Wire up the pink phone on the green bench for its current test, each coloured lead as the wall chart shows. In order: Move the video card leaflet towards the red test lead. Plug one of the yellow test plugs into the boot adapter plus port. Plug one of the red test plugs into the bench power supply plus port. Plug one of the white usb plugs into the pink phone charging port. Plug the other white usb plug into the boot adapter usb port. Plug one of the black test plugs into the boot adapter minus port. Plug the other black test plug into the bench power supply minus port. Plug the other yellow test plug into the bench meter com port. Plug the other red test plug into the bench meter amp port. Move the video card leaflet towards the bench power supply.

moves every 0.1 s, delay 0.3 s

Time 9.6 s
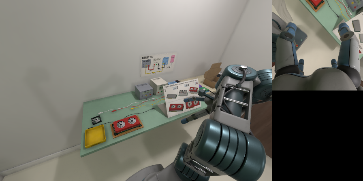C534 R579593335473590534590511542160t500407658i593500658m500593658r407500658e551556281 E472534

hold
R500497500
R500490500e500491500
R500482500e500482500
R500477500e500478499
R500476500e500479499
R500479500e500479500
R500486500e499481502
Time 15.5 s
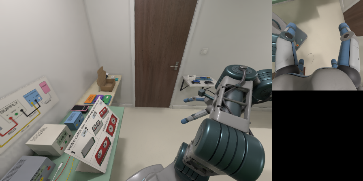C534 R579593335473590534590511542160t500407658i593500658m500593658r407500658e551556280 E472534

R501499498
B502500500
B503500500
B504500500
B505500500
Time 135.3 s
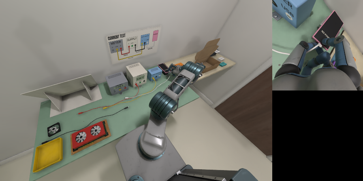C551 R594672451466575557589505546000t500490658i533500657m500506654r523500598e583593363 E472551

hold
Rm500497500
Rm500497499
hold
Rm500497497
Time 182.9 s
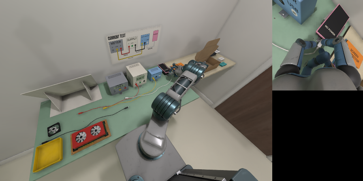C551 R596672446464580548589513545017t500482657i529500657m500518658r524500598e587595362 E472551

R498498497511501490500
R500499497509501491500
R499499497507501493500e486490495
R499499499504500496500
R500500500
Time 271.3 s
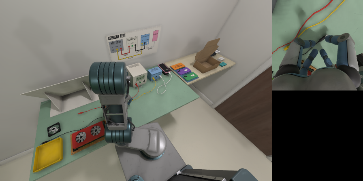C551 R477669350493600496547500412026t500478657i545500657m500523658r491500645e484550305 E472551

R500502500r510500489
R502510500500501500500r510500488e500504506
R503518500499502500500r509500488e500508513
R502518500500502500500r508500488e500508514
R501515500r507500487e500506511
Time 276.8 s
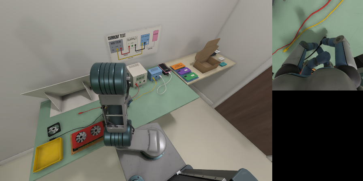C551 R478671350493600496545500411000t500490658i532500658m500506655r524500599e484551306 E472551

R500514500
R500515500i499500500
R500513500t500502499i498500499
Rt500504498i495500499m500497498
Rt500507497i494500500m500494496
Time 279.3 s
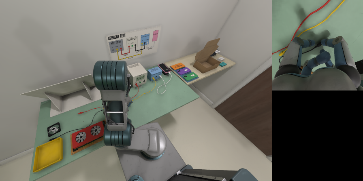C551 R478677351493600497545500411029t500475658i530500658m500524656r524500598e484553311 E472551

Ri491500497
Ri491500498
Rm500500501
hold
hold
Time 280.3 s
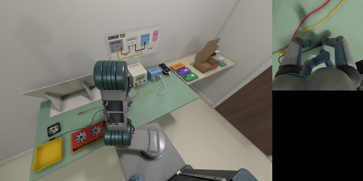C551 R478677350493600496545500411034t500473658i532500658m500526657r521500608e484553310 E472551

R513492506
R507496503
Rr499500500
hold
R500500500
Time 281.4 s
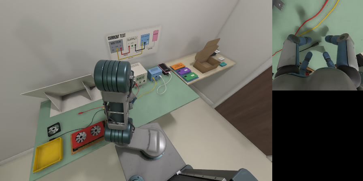C551 R485670354493600496544499410056t500464658i545500658m500539658r461500658e486551308 E472551

Rm500489498r515500493
Rr514500493
Rr513500492
Rr513500491
Rr512500491
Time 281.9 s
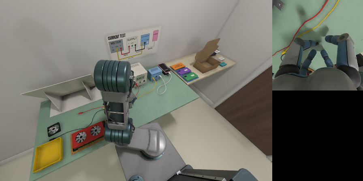C551 R485670354493600496544499410030t500477658i545500658m500527659r483500650e486551308 E472551

Rr512500490
Rr511500490
R499500500r510500489
R495501498500503501500r510500489
R491503496500507501500r509500488
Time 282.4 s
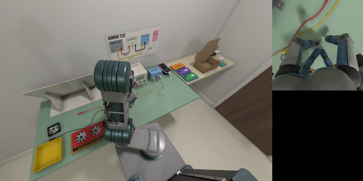C551 R485670354493600496544499410026t500477658i545500658m500522658r503500638e486551308 E472551

R488504494500511500500r508500488
R485505493500512500500r508500488
R486505493500511500500r507500487
R490504495500509500500r505500489
R494502498500505500500r502500492
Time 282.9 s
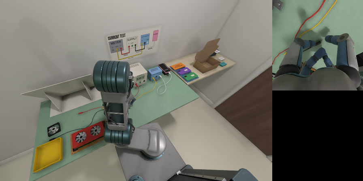C551 R481671352492600496535500406026t500477658i545500658m500522658r517500621e485551307 E472551

Rr501500493
R500500500r500500494
Rr500500494
R500501500r499500495
R500506500500500501500
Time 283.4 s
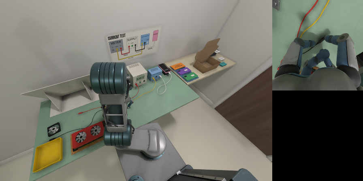C551 R477672350491600497523499403026t500477658i545500658m500522658r524500606e484551306 E472551

R501511500500501502500
R501511500
R500509500
R500508500
R500507500
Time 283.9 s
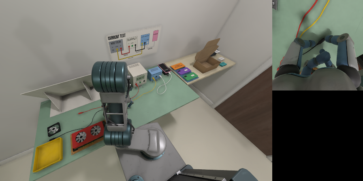C551 R477675350490599497522500403026t500477658i545500658m500522658r524500599e484552309 E472551

hold
R500501500
hold
hold
hold
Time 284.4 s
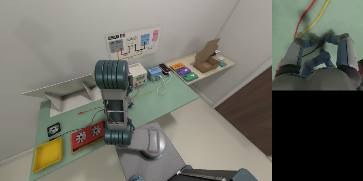C551 R477679350490599498522500402026t500477658i545500658m500522658r523500599e484553312 E472551

R500501500
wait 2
Rt500511500m500493500
hold
Rt500510499m500493500
Rm500492499
Rt500504500m500491498
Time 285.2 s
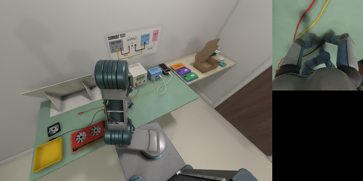C551 R477679350490599498522500402017t500483658i544500657m500519658r523500599e484553312 E472551

Rt500504500m500490497
Rt500506499m500489495
Rt500507497m500487494
Rt500508496m500486492
Rt500508494m500485492
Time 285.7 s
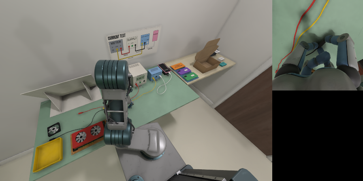C551 R477679350490599498522500402003t500489659i544500657m500511658r523500599e484553312 E472551

Rt500507493
hold
hold
hold
R500495501
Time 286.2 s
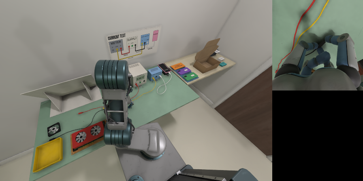C551 R477679350490599498522500402001t500489657i544500657m500510657r523500599e484553312 E472551

R500490500
R500488500t500502502m500495497
R500488500t500504502m500491495
R500487501t500507501m500489493
R500488500t500509499m500487492
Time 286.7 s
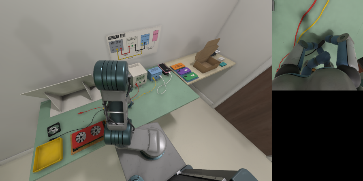C551 R477676350490599498522500402001t500489656i545500658m500509657r523500599e484553310 E472551

R501493499t500511495m500485491
Rt500510493
hold
hold
Rt500503496i490500500m500497498
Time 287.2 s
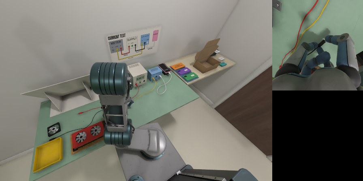C551 R477671350490599498522500402000t500489661i545500658m500508656r523500599e484551305 E472551

Rt500506494m500495498
Rt500508493i490500500m500493497
Rt500511492i490500500m500490495
Rt500513493i490500499m500487493
Rt500514495i495500499m500485491
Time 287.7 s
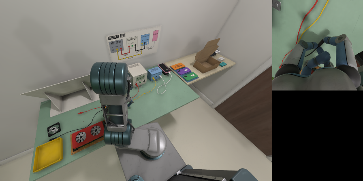C551 R477671350490599498522500402002t500488657i538500658m500509656r523500599e484551305 E472551

Rt500511498
hold
hold
hold
R508498503501496499500
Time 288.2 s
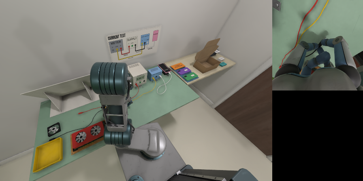C551 R477671350490599498522500402001t500491658i529500657m500511657r523500599e484551305 E472551

R517496506502491497500
R525494509502488496500
R531493510502485496500
R535493511502483495500
R537493512503482495500
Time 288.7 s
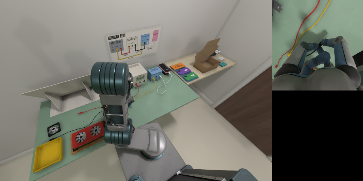C551 R482670352492600499531501405001t500491658i529500657m500510657r523500599e485551305 E472551

R537492513503482495500
R538492513503482495500
R537494514504482495500
R537495515504482495500
R537495517504482496500e510503507
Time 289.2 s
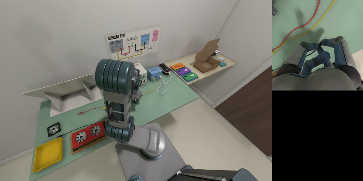C551 R501666358500600502559502419001t500491658i529500657m500510657r523500599e488550306 E472551

R538496518505482496500
R537497519505481497500
R537497521505482497500
R538498522506482497500
R538498522506482497500
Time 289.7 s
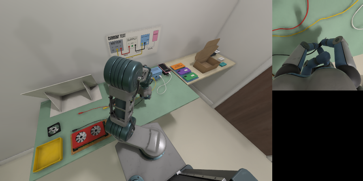C551 R522663367505599512583502444001t500491658i529500657m500510657r523500599e494551311 E472551

R537499522506482498500
R537500523506482498500
R537499523506482498500
R537499524506482498500
R534499526506482499500
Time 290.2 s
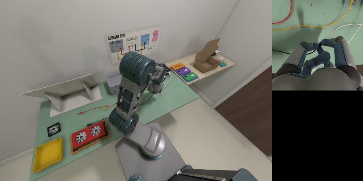C551 R542663379504597523597502475001t500491658i529500657m500510657r523500599e504553319 E472551

R530500528506482499500
R524500531506482500500e529515518
R519501534507482500500e530517520
R515501537507482501500e531520522
R512502539506482501500
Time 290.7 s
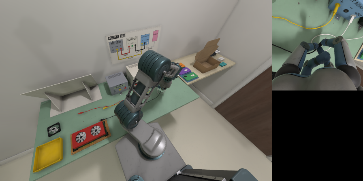C551 R559662394496594533600501509001t500491658i529500657m500510657r523500599e520558330 E472551

R506506538505485501500
R501511534504489501500
R497515526503494501500
R494515518
R495509509
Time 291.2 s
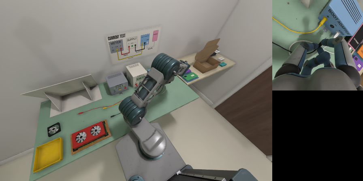C551 R565664414483591539592500539001t500491658i529500657m500510657r523500599e535568342 E472551

R498503503
hold
hold
R496498505500499500500
R492498510500497500500
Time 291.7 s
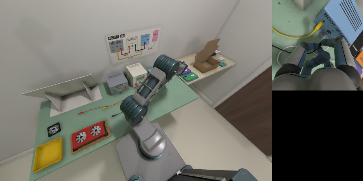C551 R564669420481590540591500542001t500491658i529500657m500510657r523500599e539573348 E472551

R492499511500497500500
R494501509500498500500
R497502506
R500504504
R501505503
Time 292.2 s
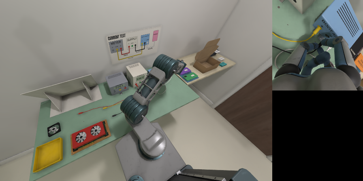C551 R561669424480590539589500545001t500491658i529500657m500510657r523500599e538574350 E472551

R501505502
R501503503
R500502503
R499501504
R498500504
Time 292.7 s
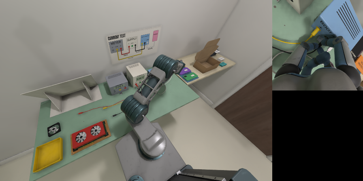C551 R561671426480590539589500546001t500491658i529500657m500510657r523500599e539575352 E472551

hold
hold
hold
R497500504
R496500505501499500500
R496501504503499501500
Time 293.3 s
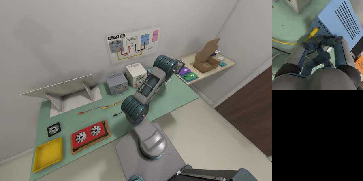C551 R561671427480590539589500545001t500491658i529500657m500510657r523500599e539576353 E472551

R497501502505500502500t500500499i503500501m500493497
R498501502508500504500t500499498i506500502m500489494
R499501502511499505500t500500496i503500501m500486492
R499501501512499506500t500503495m500485491
R498500501511500505500t500507496i499500500m500486491
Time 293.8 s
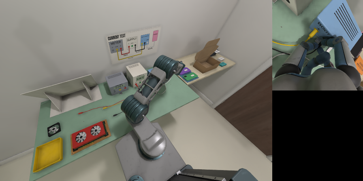C551 R560671428478587543589500546001t500489659i529500657m500510657r523500599e540576352 E472551

R497501501508500504500t500512496m500486491
R497500502505500503500
R496500505503499502500
R495500507t500506500m500498499
R494500509t500509499m500497498
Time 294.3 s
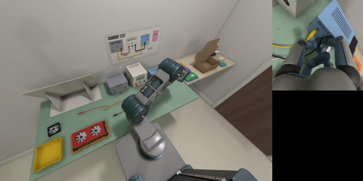C551 R560672428471577557589499545000t500487657i531500658m500507655r523500599e545579349 E472551

R494501510t500511498m500494498
Rt500511496m500490495
R496500507t500510494i500500499m500487493
Rt500507494m500485492
R496501507
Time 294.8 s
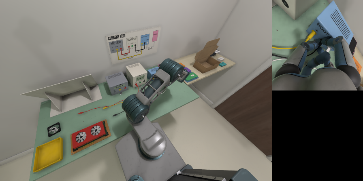C551 R559671430470576558589500546001t500491660i531500658m500510657r523500599e546580350 E472551

hold
R497501503
R498500501501500500500
R499500498
R500501496
R501501496t500502499m500494496
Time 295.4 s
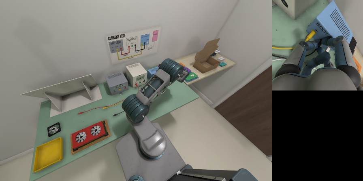C551 R559672430470576558589500546001t500489658i531500657m500509657r523500599e546580350 E472551

Rt500503499m500491494
R501500498t500505498m500489493
Rt500506497m500485491
Rt500495499i502500501m500506500
Rt500491499m500507500
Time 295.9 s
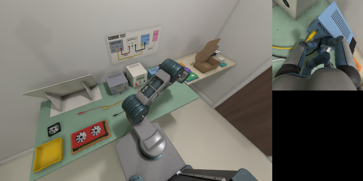C551 R560672428470575559589499546001t500489658i531500657m500509656r523500599e547579349 E472551

Rt500491498
Rt500488500i501500500m500507500
Rt500495501m500508501
Rt500499501
Rt500502500
Rt500502500
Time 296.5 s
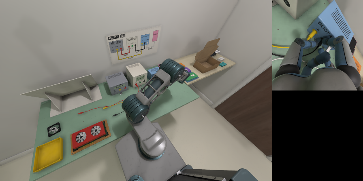C551 R560672428470575559589499546019t500478657i532500658m500516656r523500599e547579349 E472551

hold
hold
R502491496t500486500i504500500m500514500r463500550
R504482490t500477500i512500500m500523501r438500558
R508475482r443500545
R508472476499499500500m500511500r457500518
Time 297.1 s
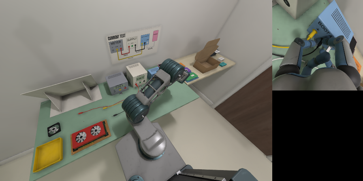C551 R560672428470575559589499546025t500478658i533500658m500522657r523500599e547579349 E472551

R499476470497495498500e490483481
R485483466495489497500e484486482
R471493466494485496500
R465500469493484495500
R462504471492483494500
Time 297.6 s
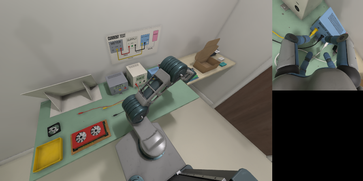C551 R562660418470577557588499548070t500455658i544500658m500544658r459500657e543571340 E472551

R460504472493483494500
R460503471494483493500
R460501471494483492500
R460500471495483492500
R461500471496483492500
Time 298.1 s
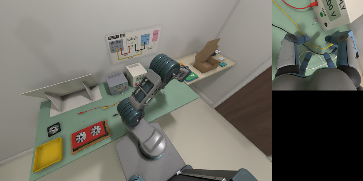C551 R544659401464585538570498571071t500455658i544500658m500545658r456500658e531564334 E472551

R461500471496483491500
R460500471496483491500
R461500471496483491500
R461499471496483491500
R461499471497484491500
